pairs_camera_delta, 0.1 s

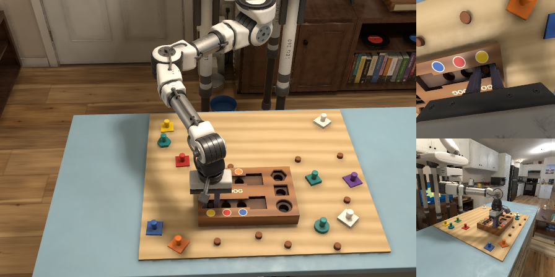R 7 184 1288, 0 71 70, -100 3 -2, 20. Base. Camera 1093, 0 -71 -71

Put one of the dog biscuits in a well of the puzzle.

position x=+0 y=+0 z=+0 grip=+13 | base forward=+0 left=+0 turn_left=+0.0
